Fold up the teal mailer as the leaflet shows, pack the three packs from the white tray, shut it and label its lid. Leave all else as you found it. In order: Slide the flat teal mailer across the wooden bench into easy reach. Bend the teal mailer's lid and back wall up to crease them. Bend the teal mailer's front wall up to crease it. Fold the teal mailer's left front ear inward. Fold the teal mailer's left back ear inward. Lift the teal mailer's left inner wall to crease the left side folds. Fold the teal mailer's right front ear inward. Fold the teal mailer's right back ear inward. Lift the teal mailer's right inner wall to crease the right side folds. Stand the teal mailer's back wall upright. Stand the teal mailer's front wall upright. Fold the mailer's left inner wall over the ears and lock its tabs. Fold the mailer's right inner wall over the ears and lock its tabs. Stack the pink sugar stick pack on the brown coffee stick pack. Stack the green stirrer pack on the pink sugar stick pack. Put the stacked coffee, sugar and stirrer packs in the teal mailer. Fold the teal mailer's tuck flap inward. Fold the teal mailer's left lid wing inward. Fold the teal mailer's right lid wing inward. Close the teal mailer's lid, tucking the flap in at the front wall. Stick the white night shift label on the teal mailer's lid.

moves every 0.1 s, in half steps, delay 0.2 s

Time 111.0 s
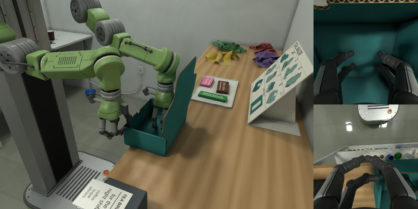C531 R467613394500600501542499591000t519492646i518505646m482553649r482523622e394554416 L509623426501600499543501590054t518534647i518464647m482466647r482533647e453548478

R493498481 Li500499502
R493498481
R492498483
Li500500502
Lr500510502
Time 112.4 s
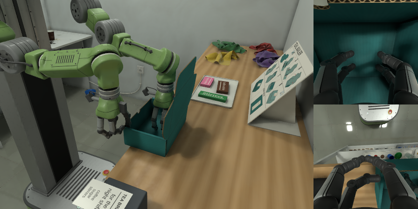C531 R466611392500600501542499591000t519492646i518505646m482556649r482524621e394553415 L509623426501600499543501590054t518535647i518465646m482466647r482533646e453548478

R490496478 Lt500499500
Li500504501
Li500505501m500500499r500507502
Lt499502500i500506501r500506502
Lt499503500r500505502
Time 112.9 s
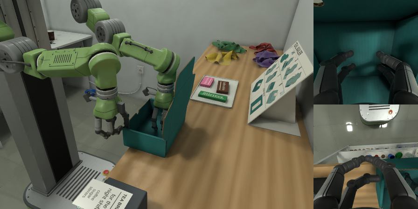C531 R465610390500600501542499591000t519492646i518505646m482557649r482524621e393553415 L509623425501600498543501590052t519532646i518463647m482466647r482537646e454548478

Li500507501r500504502
hold
Rt500501501i500499501m500494500r500478522 Lt500504501m500500501r500503503
R497500492t500503501m500506498r500472526 Li500508501r500502503
R500500496t500504500 Lr500501503
R502500501500498500500t500503498i500495497m500496500r500488507 Li500509501
R505502504i500494497m500492502 Li500509501r500500502
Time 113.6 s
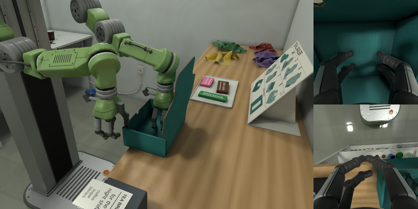C531 R465610389500600500542500591000t519492647i518506648m482564647r482505642e393553415 L509623425501600499543501590053t518533647i518464647m482466647r482537647e453548478

R506502507i500494497r500500499 Lr500498502
R507502508499498502500 Li500509501
R508504506499496502500m500494501 Lr500497501
R506504505 Li500510501r500497501
R506504505 Li500511500r500496501
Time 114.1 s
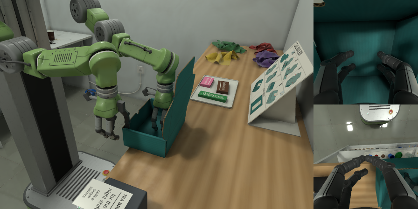C531 R466609391500600500541500591000t519492646i518505647m482560647r482498645e394552415 L509623425502600499543501590054t518535647i518464647m482466647r482537647e453548478

R507504508 Lr500495501
R508506506t500503499i500494498m500498501r500501500
R509506504500498500500 Lt501501500i500512500r500494501
R509506504 Lr500493501
R509504504t500504499m500498500 Li500513500
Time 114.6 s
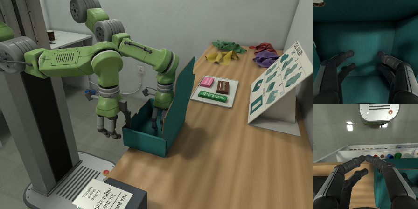C531 R467610392500600501540499592000t519492646i518505647m482558648r482499645e394552415 L509623425501600499543501590054t518535647i518464647m482466647r482537647e453548478

R512504503499500502500t500503499i500495498m500498500 Lr500492501
R512504503 Lt500497499i500508499m500505499r500494499
R512504503m500498500 Lt499493498i500511498m500510498r500489498
R510506502 Lt499491498i500513498m500511498r500487498
R510506502t500503498r500501500 Li500513499r500488499
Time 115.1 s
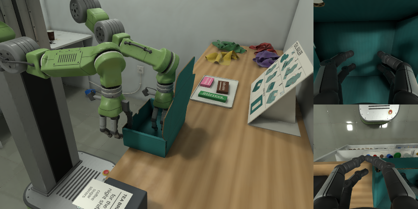C531 R468610393500600500539500592000t519492647i518505647m482557648r482499645e395552415 L509623425501600499543501590054t519534647i518464646m482468646r482537647e453548478

R509506504 Lt500497500i500512500m500501500r500491500
R509504504 Lt500501501i500509501m500497501r500494501
R509504504 Lt500503501i500506501m500495501r500498501
R509508504 Lt500504501i500504501m500494501r500499501
R508512506 Lm500493501r500500501
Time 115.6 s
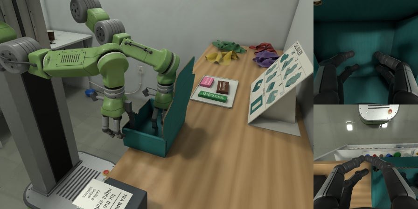C531 R470611394500600500540500592000t519492646i518505647m482557647r482500645e397553415 L509623426501600499543500590045t518527645i518466645m482476645r482531645e454548478

R507512508 Lt500505501i500503501r500501501
R506514507 Lm500494501
R506514507i500496498
R506514507 Li500502502
R507514508t500503499
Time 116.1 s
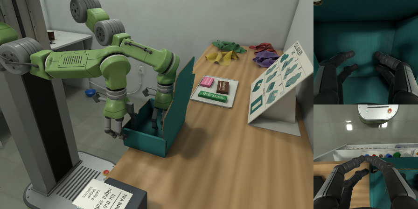C531 R471614395500600500540500592000t519492646i518505647m482557647r482500645e397553415 L509623426501600499543500590045t518528645i518466645m482473645r482531645e454548478

R507514508 Lr500501502
R508514506i500496498 Li500501502m500495502
R506514505 Lt500505502
R506514507 Lm500495501
R506516507
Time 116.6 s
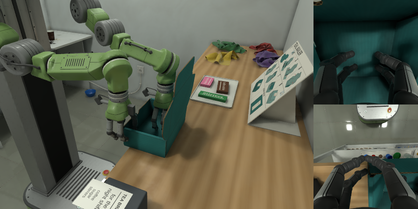C531 R472617397500600500540500592000t519492646i518505647m482557647r482498645e398554416 L509623426501600499543500590045t518528645i518466645m482472645r482531645e454548478

R506516507t500502499 Lr500502501
R506516507
R506516507
R506514507
R506512507
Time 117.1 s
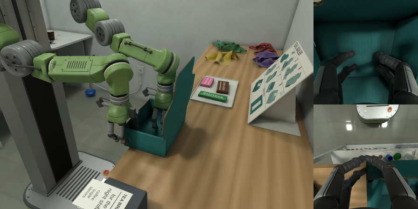C531 R472620398500600500540500592000t519492646i518505646m482557647r482494647e398555416 L509623426501600499543500590045t518528645i518466645m482471645r482531645e454548478

R506510505
R505508504
hold
hold
hold
hold
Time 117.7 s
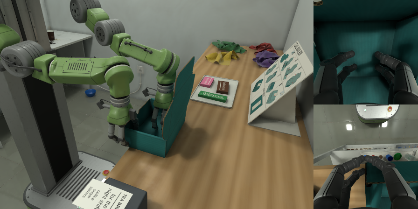C531 R472622398500600500540500592000t519492646i518505646m482557647r482492647e398556416 L509623426501600499543500590045t518528645i518466645m482471645r482531645e454548478

hold
hold
hold
hold
hold
hold
hold
Ri500497498
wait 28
Ri500496499
hold
hold
Ri500496498
hold
hold
hold
hold
hold
hold
hold
hold
hold
hold
hold
hold
hold
Rm500492500r500506496
Rt500503499i500496498m500484501r500510494
Ri500495498
Rt500504499m500491501r500512495
Rm500499500
Rm500503500
Ri500494498r500511496
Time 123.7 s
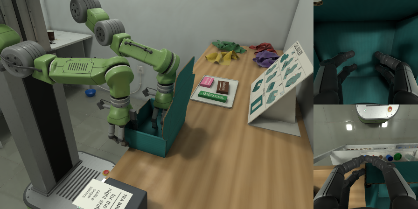C531 R472622398500600500540500592000t519492646i518505646m482546648r482492646e398556416 L509623426501600499543500590045t518528645i518466645m482471645r482531645e454548478

hold
hold
hold
R505504504
R505506504
R505506503
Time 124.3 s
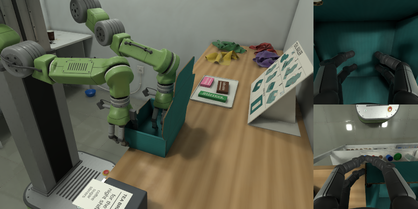C531 R472622398500600500540500592000t519492646i518505647m482549648r482493646e398556416 L509623426501600499543500590045t518528645i518466645m482471645r482531645e454548478

R505508503
hold
R505508504
hold
hold
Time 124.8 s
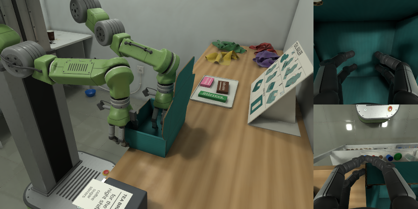C531 R473622398500600500540500592000t519492646i518505647m482550648r482493646e398556416 L509623426501600499543500590045t518528645i518466645m482471645r482531645e454548478

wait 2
R504504502
R503504499
R503504499
R504502497
R504502497
R504502497
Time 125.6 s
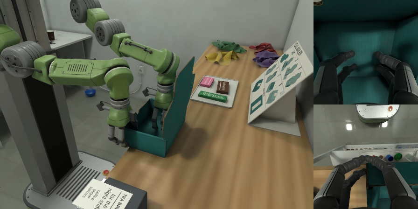C531 R472623398500600500540500592000t519492646i518505647m482550648r482495645e398556416 L509623426501600499543500590045t518528645i518466645m482471645r482531645e454548478

hold
Rm500497500r500507496
hold
Rr500507496
Rr500507496
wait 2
R503500499
R502498496
R503496495
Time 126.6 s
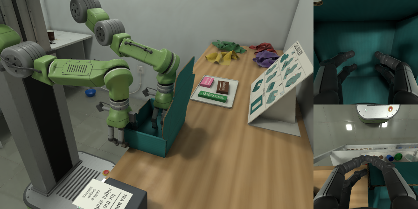C531 R472623397500600500540500592000t519492646i518505647m482551648r482498644e398556415 L509623426501600499543500590045t518528645i518466645m482471645r482531645e454548478

R503496493
R501498494r500505497
R501498494m500496500
R501498494r500504497
R501498494m500497500r500505496
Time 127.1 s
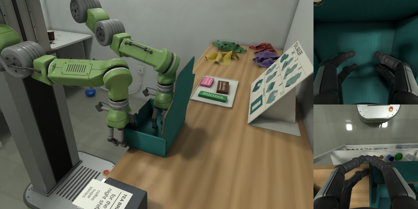C531 R472622395500600500539500592000t519492646i518505647m482551648r482502642e398556415 L509623426501600499543501590045t518528645i518466645m482471645r482531645e454548478

hold
hold
R503502499r500503498
Rr500504497
Rr500504496
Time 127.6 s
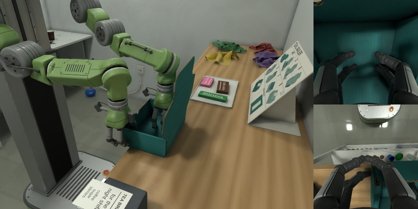C531 R471622394500600500539500592000t519492646i518505647m482551648r482506638e398556415 L509623426501600499543501590045t518528645i518466645m482471645r482531645e454548478

Rm500496500r500504496
Rr500504496
hold
hold
hold
